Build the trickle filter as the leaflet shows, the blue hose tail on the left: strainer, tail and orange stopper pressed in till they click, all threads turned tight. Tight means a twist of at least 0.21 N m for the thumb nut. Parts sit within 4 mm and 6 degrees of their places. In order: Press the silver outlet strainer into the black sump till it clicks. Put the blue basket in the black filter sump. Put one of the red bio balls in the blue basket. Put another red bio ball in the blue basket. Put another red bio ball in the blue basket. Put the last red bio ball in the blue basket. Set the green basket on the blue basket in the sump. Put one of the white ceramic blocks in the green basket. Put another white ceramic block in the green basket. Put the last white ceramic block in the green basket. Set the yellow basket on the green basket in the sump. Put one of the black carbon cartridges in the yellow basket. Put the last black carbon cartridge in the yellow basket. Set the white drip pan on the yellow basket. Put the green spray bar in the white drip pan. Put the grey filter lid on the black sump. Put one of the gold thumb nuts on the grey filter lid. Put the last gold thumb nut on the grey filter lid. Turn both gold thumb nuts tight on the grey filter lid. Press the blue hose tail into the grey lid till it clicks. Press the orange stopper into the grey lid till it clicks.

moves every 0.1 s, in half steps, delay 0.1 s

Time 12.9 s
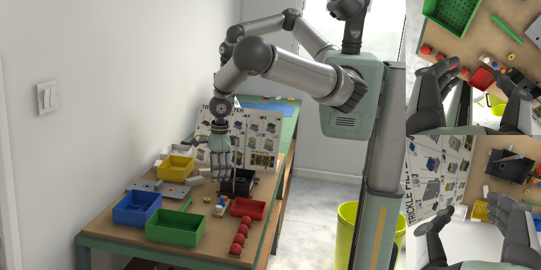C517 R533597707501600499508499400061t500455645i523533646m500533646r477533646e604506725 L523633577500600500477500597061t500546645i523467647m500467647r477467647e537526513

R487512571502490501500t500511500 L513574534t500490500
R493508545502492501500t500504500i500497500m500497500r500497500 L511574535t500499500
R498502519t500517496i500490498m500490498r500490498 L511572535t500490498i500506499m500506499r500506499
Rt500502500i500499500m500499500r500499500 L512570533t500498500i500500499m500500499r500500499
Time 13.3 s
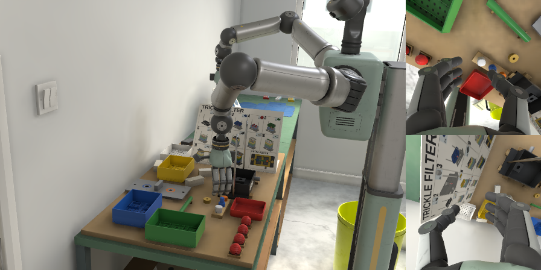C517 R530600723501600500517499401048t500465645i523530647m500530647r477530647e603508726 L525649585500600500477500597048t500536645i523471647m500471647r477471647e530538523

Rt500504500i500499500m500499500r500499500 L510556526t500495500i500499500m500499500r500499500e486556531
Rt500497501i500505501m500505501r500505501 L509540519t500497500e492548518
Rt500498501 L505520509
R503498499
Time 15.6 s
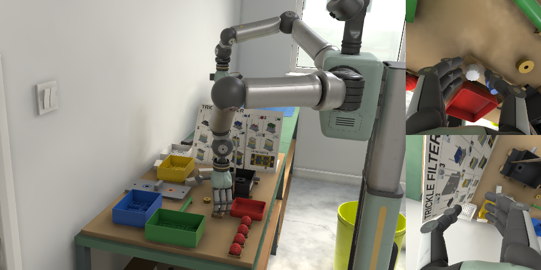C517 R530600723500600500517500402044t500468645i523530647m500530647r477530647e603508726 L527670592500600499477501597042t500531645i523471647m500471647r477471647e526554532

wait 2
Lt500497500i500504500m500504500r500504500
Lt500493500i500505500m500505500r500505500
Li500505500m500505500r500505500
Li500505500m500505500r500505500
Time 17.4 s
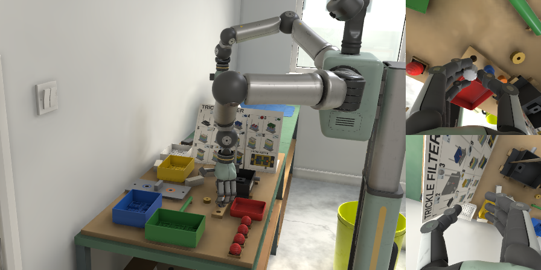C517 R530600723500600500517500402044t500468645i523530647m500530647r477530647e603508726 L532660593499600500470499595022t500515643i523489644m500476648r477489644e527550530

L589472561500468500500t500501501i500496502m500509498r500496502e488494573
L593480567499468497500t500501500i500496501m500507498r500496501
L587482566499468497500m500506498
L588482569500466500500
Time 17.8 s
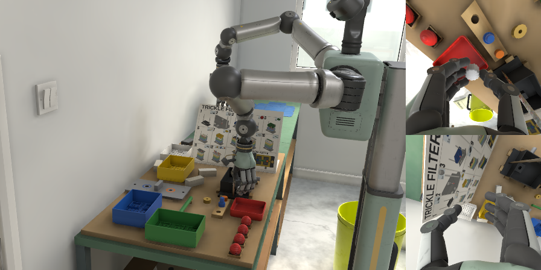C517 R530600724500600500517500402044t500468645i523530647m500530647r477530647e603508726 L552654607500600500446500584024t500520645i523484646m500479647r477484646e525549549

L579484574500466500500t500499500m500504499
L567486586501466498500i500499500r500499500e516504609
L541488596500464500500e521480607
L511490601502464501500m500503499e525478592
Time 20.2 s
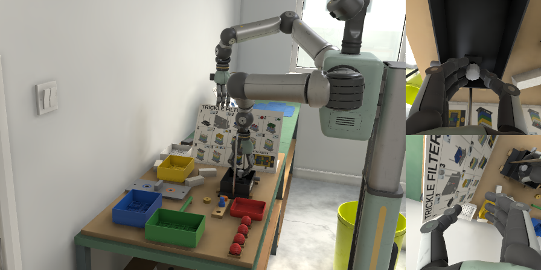C517 R530600724500600500517500402044t500468645i523530647m500530647r477530647e603508726 L554664666502600499404502528024t500521645i523482646m500479647r477482646e541560601

L500516496500500491500
L500518496
L503514497
L501506498
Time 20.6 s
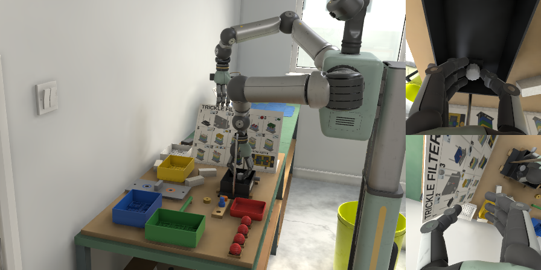C517 R530600724500600500517500402044t500468645i523530647m500530647r477530647e603508726 L554668665506600499404507528024t500521645i523482646m500479647r477482646e541563601

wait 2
L502500496
Lt500499499m500502499
Lt500499500m500501500
Lt500501500m500499500
Li500499500r500499500
Lt500502500i500498500m500499500r500498500
Lm500498500
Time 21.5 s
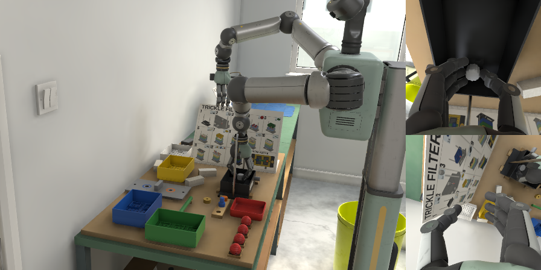C517 R530600724500600500517500402044t500468645i523530647m500530647r477530647e603508726 L554668665506600499404506528026t500522645i523482646m500478647r477482646e542564601

L501498498t500504500i500496500m500497500r500496500
Lt500505500i500494500m500495500r500494500
Lm500498500
hold
hold
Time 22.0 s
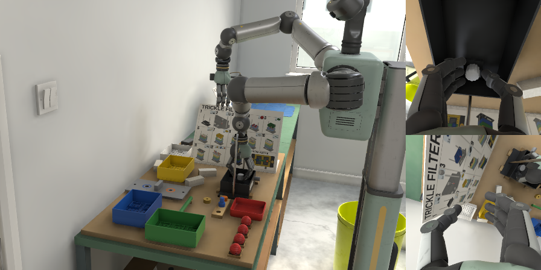C517 R530600724500600500517500402044t500468645i523530647m500530647r477530647e603508726 L554668665506600499404506528035t500526645i523476646m500474647r477476646e542564601

hold
L502496496
L502486496
L501474498500500504500
L503472499502500510500
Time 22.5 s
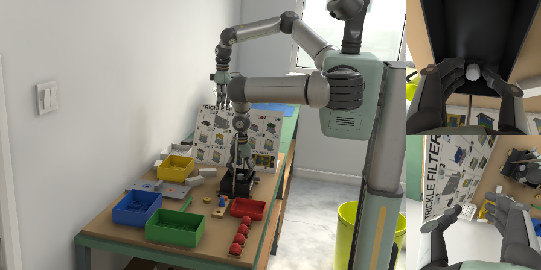C517 R530600724500600500517500402044t500468645i523530647m500530647r477530647e603508726 L554666665506600499404506528035t500527645i523475646m500474647r477475646e541562600

L505476498502500510500
L503484497
L501494498501500503500
hold
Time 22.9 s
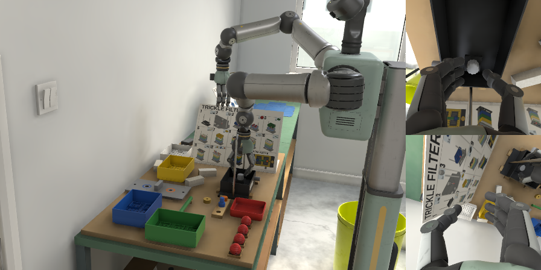C517 R530600724500600500517500402044t500468645i523530647m500530647r477530647e603508726 L554662665500600500404500528035t500527645i523475646m500474647r477475646e541560600

hold
L502498496
hold
Lt500496499i500503500m500505499r500503500
Lt500494499i500504500m500506499r500504500
Lt500494500
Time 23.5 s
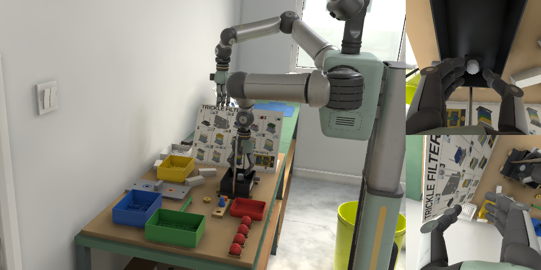C517 R530600724500600500517500402044t500468645i523530647m500530647r477530647e603508726 L554662665500600500404500528032t500526645i523476646m500476647r477476646e541560600

Lt500495500i500504500m500505500r500504500
Lt500496500i500504500m500504500r500504500
Lt500495500i500504500m500504500r500504500
Lt500495500i500504500m500504500r500504500
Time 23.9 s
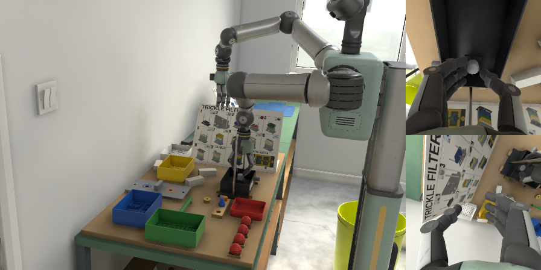C517 R530600724500600500517500402044t500468645i523530647m500530647r477530647e603508726 L554662665500600500404500528021t500520645i523481646m500482646r477481646e541560600

Lt500495500i500504500m500504500r500504500
Lt500495500i500504500m500504500r500504500
Lt500495500i500504500m500504500r500504500
Lt500496500i500504500m500504500r500504500
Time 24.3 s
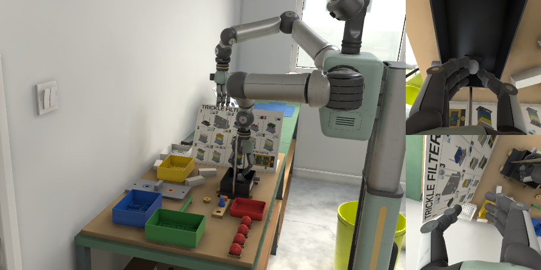C517 R530600724500600500517500402044t500468645i523530647m500530647r477530647e603508726 L554662665500600500404500528011t500515645i523485646m500486646r477485646e541560600

Li500504500r500504500
Lt500496499i500501500r500501500
Lt500488495i500505498m500506498r500505498
L502502496t500499500i500501500m500501500r500501500
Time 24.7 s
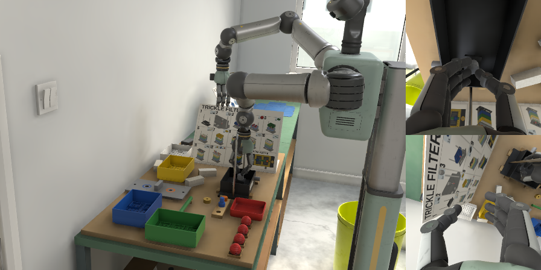C517 R530600724500600500517500402044t500468645i523530647m500530647r477530647e603508726 L554663665500600500404500528004t500511644i523489646m500489646r477489646e541560600

L502506496t500495498i500503499m500503499r500503499
L501512498t500505502i500499501m500499501r500499501
L501514498
L501520498i500499501m500498502r500499501
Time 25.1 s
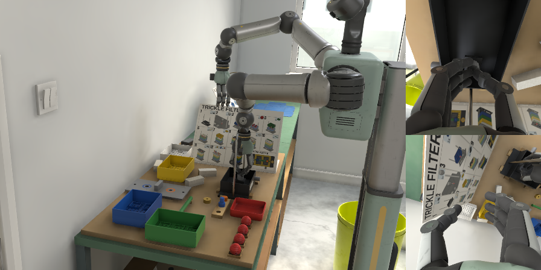C517 R530600723500600500517500402044t500468645i523530647m500530647r477530647e603508726 L554664665500600500404500528000t500507643i523491646m500491645r477491646e541560600

L499526497t500505502
L499526497
Lt500506503m500497503
L499526497t500502502i500501500m500498502r500501500
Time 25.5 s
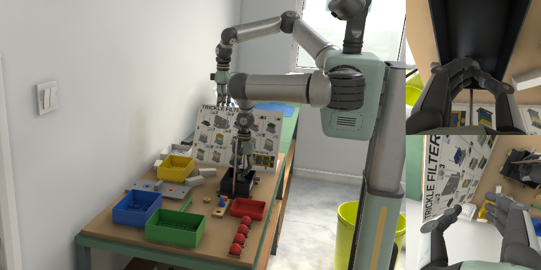C517 R531600723500600500517500402044t500468645i523530647m500530647r477530647e603508726 L554664665500600500404500528000t500508643i523490646m500492645r477490646e541561600

Lt500497499i500504498m500500501r500504498
Lt500492497i500506498m500503500r500506498
L501520498t500492497i500506498r500506498
L502512496t500490496i500505498m500506499r500505498
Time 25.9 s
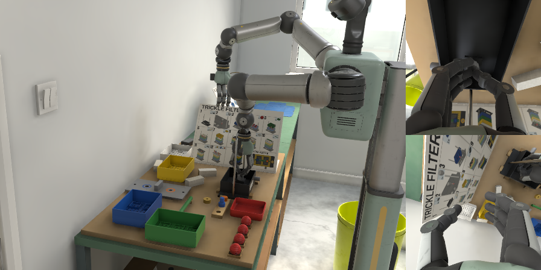C517 R530600723500600500517500402044t500468645i523530647m500530647r477530647e603508726 L554664665500600500404500528000t500506642i523493645m500491644r477493645e541561601

L499498497
L499484497t500494497m500505500
L502474496t500508504i500493503m500500502r500493503
L503470497i500493503r500493503
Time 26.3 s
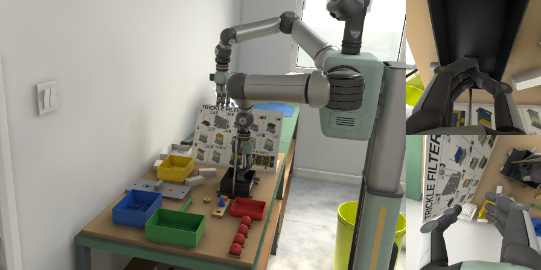C517 R530601724500600500517500402044t500468645i523530647m500530647r477530647e603508726 L554662665500600500404500528000t500503641i523497644m500490645r477497644e540559600

L503478497m500500501
hold
hold
L501498498
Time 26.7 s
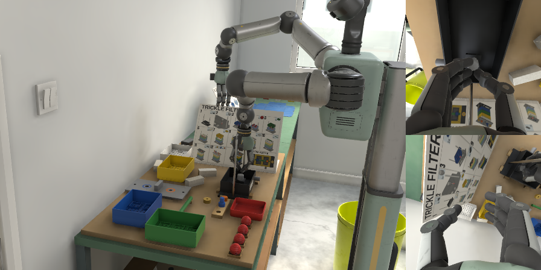C517 R530600724500600500517500402044t500468645i523530647m500530647r477530647e603508726 L554659665500600500404500528003t500511645i523491646m500490647r477491646e540558599

hold
L494494493t500504500i500496500m500497500r500496500
L481488488t500507500i500493500m500493500r500493500
L460484476t500510500i500490500m500490500r500490500
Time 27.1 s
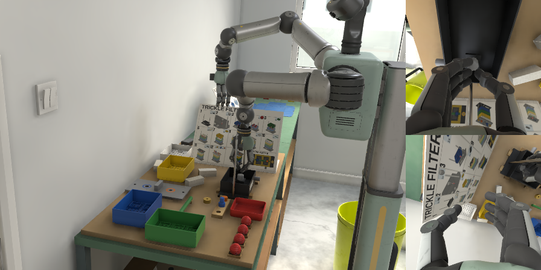C517 R530600724500600500517500402044t500468645i523530647m500530647r477530647e603508726 L553658665500600500404500528006t500512645i523489646m500489647r477489646e539557598

L441484459t500512500i500489500m500488500r500489500
L428486445t500513500i500488500m500488500r500488500
L427488442t500513500i500488500m500488500r500488500
R502498496 L426490439t500513500i500487500m500488500r500487500
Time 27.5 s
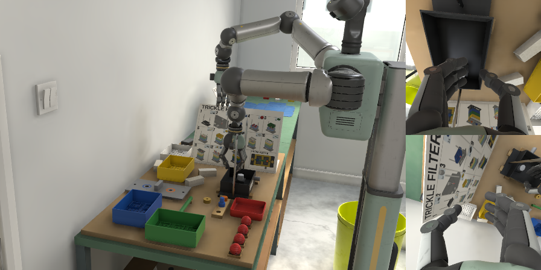C517 R530600724500600500517500402044t500468645i523530647m500530647r477530647e603508726 L542656657500600500404500528027t500523645i523478646m500478647r477478646e534554590

L429492438498498499500t500513500i500488500m500488500r500488500e478484451
L429492438t500513500i500488500m500488500r500488500
L428492440t500513500i500488500m500488500r500488500
L428494440t500513500i500487500m500488500r500487500
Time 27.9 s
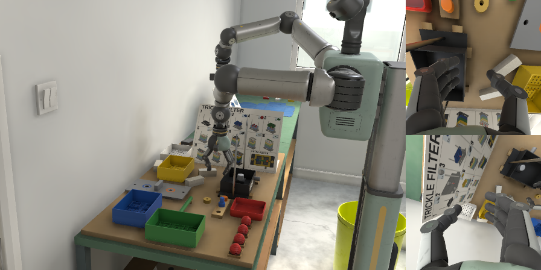C517 R530600724500600500517500402044t500468645i523530647m500530647r477530647e603508726 L524654643500600500404501527058t500539645i523463647m500462647r477463647e528550575

L428492440t500513500i500487500m500488500r500487500
L427492438t500513500i500488500m500488500r500488500
L431494439499498502500t500513500i500488500m500488500r500488500
L429494438t500513500i500488500m500488500r500488500
